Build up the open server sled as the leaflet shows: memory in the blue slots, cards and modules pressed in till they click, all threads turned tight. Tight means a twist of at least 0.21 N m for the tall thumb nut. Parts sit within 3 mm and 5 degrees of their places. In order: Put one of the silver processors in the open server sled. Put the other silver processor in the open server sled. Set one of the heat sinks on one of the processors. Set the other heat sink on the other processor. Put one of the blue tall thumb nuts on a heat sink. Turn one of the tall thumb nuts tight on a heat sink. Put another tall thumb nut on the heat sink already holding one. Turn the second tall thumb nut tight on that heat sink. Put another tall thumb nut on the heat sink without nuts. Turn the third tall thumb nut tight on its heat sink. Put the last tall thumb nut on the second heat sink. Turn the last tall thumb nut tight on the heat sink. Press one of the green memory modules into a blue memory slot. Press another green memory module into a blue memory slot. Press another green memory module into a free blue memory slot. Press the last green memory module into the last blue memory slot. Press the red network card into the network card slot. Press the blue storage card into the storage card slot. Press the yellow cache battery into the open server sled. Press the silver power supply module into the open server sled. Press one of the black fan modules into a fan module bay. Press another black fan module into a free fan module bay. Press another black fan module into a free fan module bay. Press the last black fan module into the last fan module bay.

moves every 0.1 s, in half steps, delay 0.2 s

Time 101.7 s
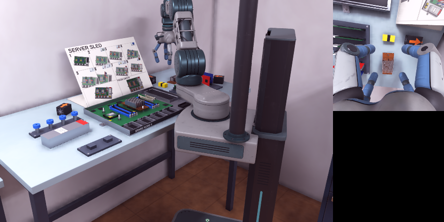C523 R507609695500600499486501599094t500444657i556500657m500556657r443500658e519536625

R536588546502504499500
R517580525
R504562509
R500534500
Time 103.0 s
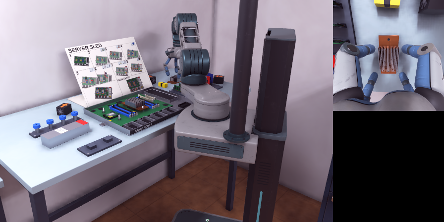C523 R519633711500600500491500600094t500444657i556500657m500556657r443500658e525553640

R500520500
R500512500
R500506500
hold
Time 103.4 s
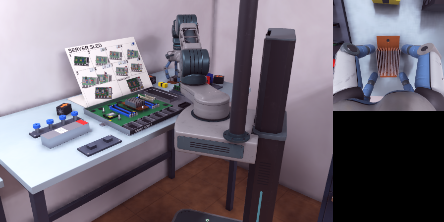C523 R519638711500600500492500600094t500444657i556500657m500556657r443500658e525554641

Rt500505500i495500500m500495500r505500500
hold
Rt500505500i495500500m500495500r505500500
Rt500501500i495500500m500495500r505500500
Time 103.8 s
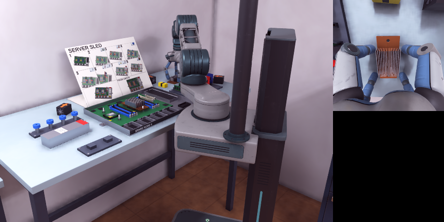C523 R519638711500600500492500600090t500446657i554500657m500554657r445500658e525555641

Rt500499500i495500500m500495500r505500500
Rt500500501i499500500m500499500r501500500
Rt500510499i487500498m500487498r514500498
R499500498t500520496i473500493m500473493r528500493
Rt500526492i462500487m500462487r539500486
hold
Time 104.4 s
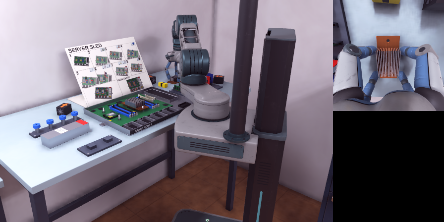C523 R519638711500600500492500600082t500449657i549500657m500550657r450500658e525555641

R500500500
Rt500523494r536500487
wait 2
R497472495499496498500
R491446487499492498500
R475428459500486500500
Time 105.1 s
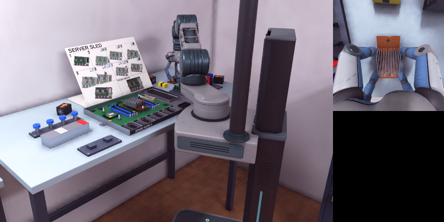C523 R520638711500600501492499600078t500451657i548500657m500548657r452500657e525554641

R462428429500478500500
R447442408500470500500
R442462397500468500500
R439482392498468501500
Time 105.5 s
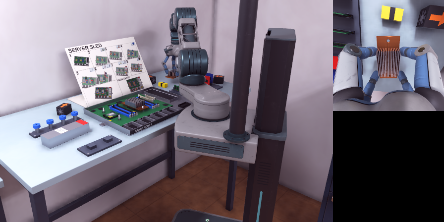C523 R515627703500600501482499598078t500451657i548500657m500548657r452500657e522544633

R437490390497466499500
R437494390497466499500
R437496390499466498500
R439498392500466500500
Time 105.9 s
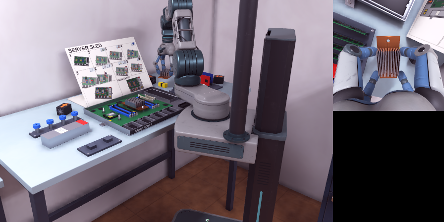C523 R502622682499600501459499591078t500451657i548500657m500548657r452500657e516530615

R439498392498466501500
R439496392497466499500
R437496393497466499500
R436496391497466499500
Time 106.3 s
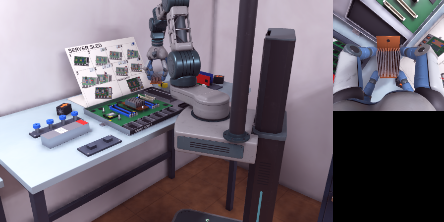C523 R489622659499600501438499578078t500451657i548500657m500548657r452500657e511523598

R439498392500466500500
R439498392500466500500
R439498392498468501500
R437496393497468499500
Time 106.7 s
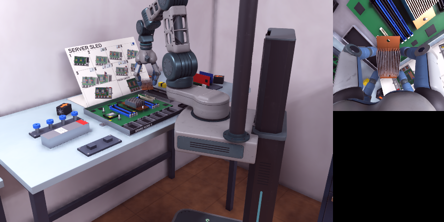C523 R476622637499600501421499561078t500451657i548500657m500548657r452500657e508520583

R439496392499466498500
R439498392500466500500
R439498392498466501500
R440500393498466501500
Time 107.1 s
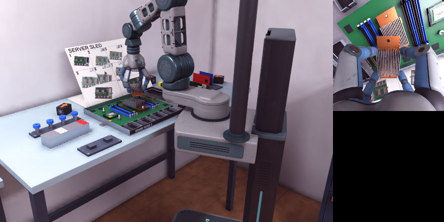C523 R463622614500600500408500540078t500451657i548500657m500548657r452500657e506518570

R438502395500466500500
R439508396500468500500
R446516406498470501500
R462526434498478501500
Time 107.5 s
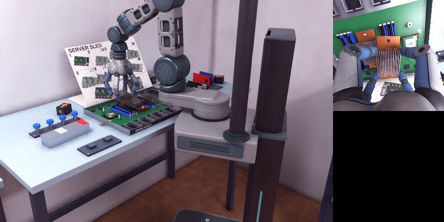C523 R450622592499600500401499516078t500451657i548500657m500548657r452500657e503518562

R480530463498488501500
R493520486
R498506497
hold
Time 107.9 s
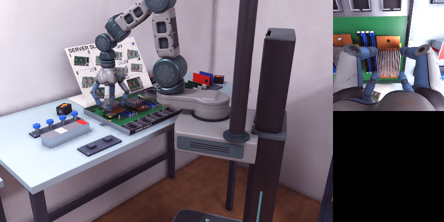C523 R441628577499600500400499500078t500451657i548500657m500548657r452500657e496519558

hold
R503498501
R504500499
R503502501
R501506502
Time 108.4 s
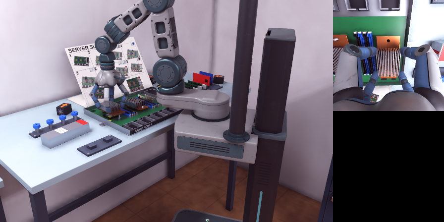C523 R441629577499600500400499500078t500451657i548500657m500548657r452500657e495519558

R501508502
R500508500
R500508500
R500508500
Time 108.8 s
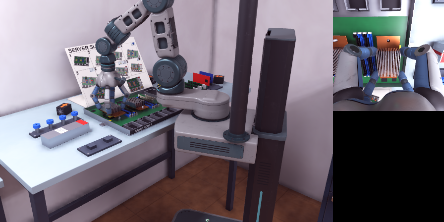C523 R441630577499600499400499500078t500451657i548500657m500548657r452500657e494519559

R500508500
R502508499
R502506499
hold
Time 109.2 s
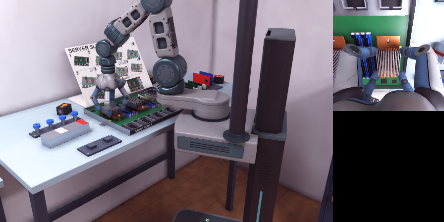C523 R441633577499600499400499500078t500451657i548500657m500548657r452500657e493520559

hold
R500502500t500517496i472500491m500472491r528500492
Rt500506499i490500498m500490498r510500498
Rt500499500i501500500m500501500r499500500
Rt500497500i503500500m500503500r497500500
Rt500495500i505500500m500505500r495500500
Rt500494500i507500500m500506500r493500500
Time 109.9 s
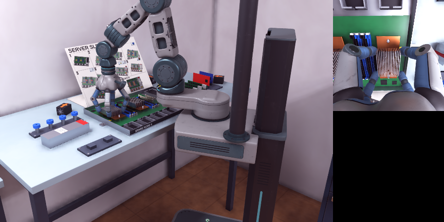C523 R441634577499600499400499500082t500450657i550500657m500550657r450500657e492520560

Rt500494501i507500500m500506500r494500500
Rt500498501i504500500m500503500r497500500
R500496500i501500500
R500476500
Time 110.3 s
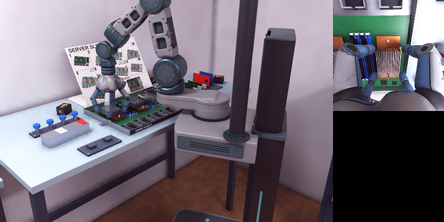C523 R441634577499600499400499500095t500443657i557500657m500556657r443500657e492520560

R496458501t500506500i494500500m500494500r506500500
R477454494t500512500i488500500m500488500r512500500
R454466490t500512500i488500500m500488500r512500500
R437480485t500512500i488500500m500488500r512500500
